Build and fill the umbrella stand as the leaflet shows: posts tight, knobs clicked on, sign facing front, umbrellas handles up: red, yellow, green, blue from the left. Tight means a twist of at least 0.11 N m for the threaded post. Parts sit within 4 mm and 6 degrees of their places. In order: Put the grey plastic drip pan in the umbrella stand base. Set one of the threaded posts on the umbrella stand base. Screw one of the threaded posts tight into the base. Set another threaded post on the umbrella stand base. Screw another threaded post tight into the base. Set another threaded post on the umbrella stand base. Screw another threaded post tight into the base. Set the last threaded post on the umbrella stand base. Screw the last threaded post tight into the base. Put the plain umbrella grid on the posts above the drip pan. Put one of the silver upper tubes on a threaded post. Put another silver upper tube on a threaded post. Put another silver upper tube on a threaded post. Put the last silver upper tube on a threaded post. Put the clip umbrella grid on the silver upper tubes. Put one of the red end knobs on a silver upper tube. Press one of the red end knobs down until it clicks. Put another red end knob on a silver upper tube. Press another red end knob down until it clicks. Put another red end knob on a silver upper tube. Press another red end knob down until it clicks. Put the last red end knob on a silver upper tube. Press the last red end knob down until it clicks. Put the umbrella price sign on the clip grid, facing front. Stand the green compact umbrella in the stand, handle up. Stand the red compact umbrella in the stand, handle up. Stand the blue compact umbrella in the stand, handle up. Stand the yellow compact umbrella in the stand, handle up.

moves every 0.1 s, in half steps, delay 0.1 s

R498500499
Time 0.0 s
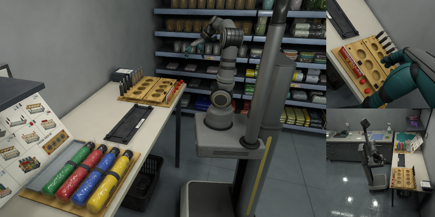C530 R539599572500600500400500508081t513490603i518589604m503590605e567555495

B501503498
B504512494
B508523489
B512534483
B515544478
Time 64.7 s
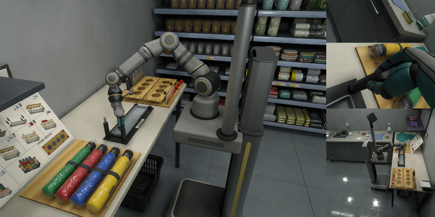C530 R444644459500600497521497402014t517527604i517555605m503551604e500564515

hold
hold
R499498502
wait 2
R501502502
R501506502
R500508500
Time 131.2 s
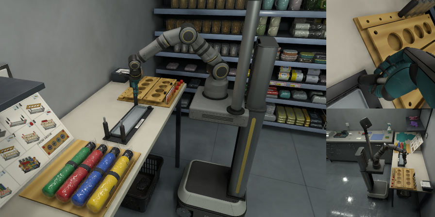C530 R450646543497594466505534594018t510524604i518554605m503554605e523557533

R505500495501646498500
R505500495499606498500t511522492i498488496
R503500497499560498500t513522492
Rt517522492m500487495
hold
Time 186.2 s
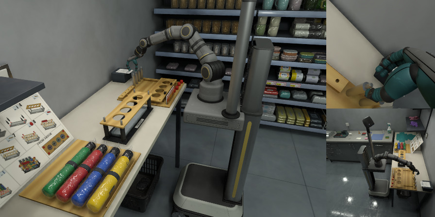C530 R438634616501600500405501532036t512515605i518564606m504563606e529564572

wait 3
R500500500
hold
hold
R501500498
hold
hold
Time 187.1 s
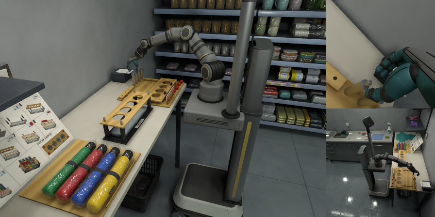C530 R438635617500600499405500531036t512515605i518564606m504563606e529567575

hold
R498526499
R498554499502498499500
R500572500
R500572500
R500550500
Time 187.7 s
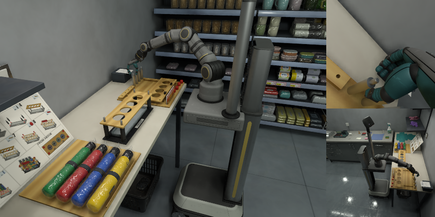C530 R438642617500600500405500530036t512515605i518564606m504563606e528569576

R500528500
hold
Rt500505500i500496500m500496500
Rt500508500i500494500m500494500
Ri500494500m500494500
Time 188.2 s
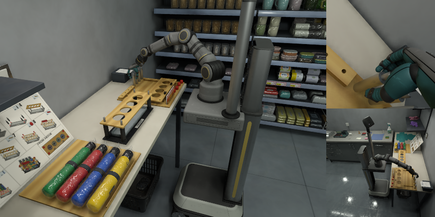C530 R438648617500600501405500530034t512516605i517563606m504562606e527571577

Rt500506500i500494500m500494500
Rt500505500i500494500m500494500
Rt500506500i500494500m500494500
Rt500506499i500494499m500494499
Rt500503499i500498499m500498499
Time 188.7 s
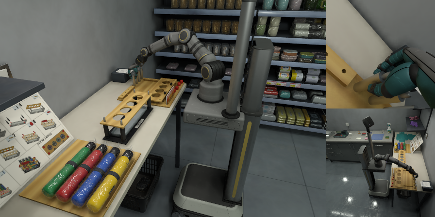C530 R438648617500600501405500530016t512525605i518554606m504553606e527571577

Rt501507498i500496499m500498499
Rt501511496i500494498m500497498
Rt501514496i500492498m500496498
Rt501512496i499491497
hold
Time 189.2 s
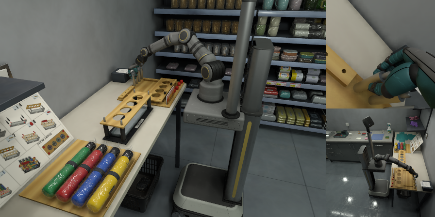C530 R438648617500600501405500530013t513527604i518553606m504552605e527571577

hold
R500470500
R501440498
R501408488
R501394471
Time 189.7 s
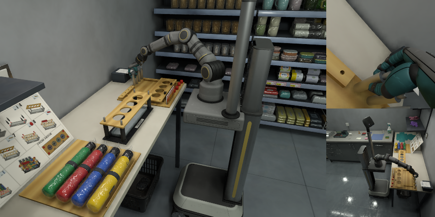C530 R438645617500600501405500530013t512526604i517553605m504552605e528570576

R500396438
R496408406
R490432373
R487454354
R485472341
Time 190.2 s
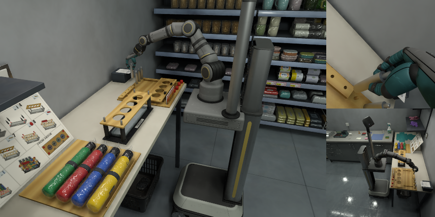C530 R438626604500600501405500530013t512526604i517553605m504552605e531557566

R486480337
R484484336
R484486336
R484486336e501480436
R484484334
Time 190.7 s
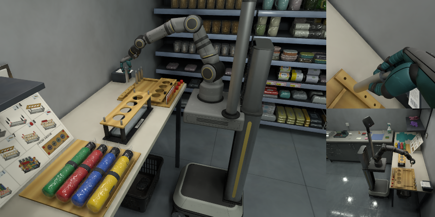C530 R434621571500600501405500530013t512526604i517553605m504552605e532548549

R484484336
R484486334498500499500
R484484336
R484484336
R484486336
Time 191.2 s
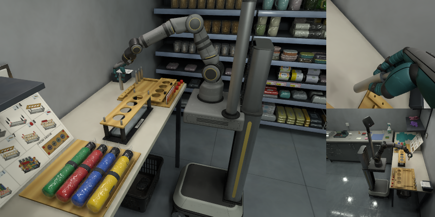C530 R431618537501600501405500530013t513527604i517552605m504552605e530546537

R484486336
R484486336
R484484336
R484484336
R484486336
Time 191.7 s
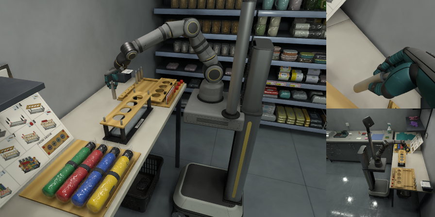C530 R427616503501600501405501530013t513527604i517552605m504552605e523550527

R484486336
R485490345
R490504375
R494520414
R498522454
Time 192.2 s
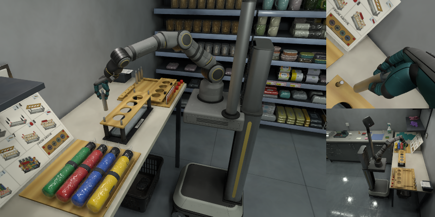C530 R424614471501600501405501530013t513527604i517552605m504552605e513562512

hold
R499504496
hold
hold
hold
